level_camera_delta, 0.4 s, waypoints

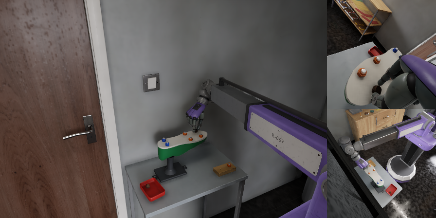R 159 544 963, 0 100 0, -75 0 -66, 2, tips 16 31 122, 16 65 123, 7 32 71, -8 28 65, -17 31 57. Base. Camera 755, -1 41 91, 100 2 0

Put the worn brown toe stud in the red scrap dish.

R500501500500500500506t500496500i500504500m500500500r500500501l500500500 B500500500
